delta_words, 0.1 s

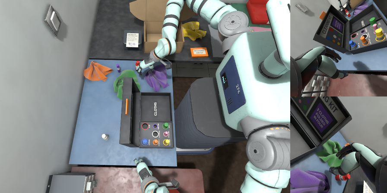R 15 743 454, 0 100 0, -98 0 -19, 38, tips 13 14 104, 18 65 105, 3 64 105. L 7 739 -25, -1 100 0, 58 1 -82, 40, tips 13 -13 105, 18 -66 106, 3 -66 105. Base. Camera 870, 2 92 39, 100 -2 0

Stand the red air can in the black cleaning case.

R left 5 away 17 tipaway 0 open 1t500500500i500500500m500500500 L right 0 open 1t500500500i500500500m500500500
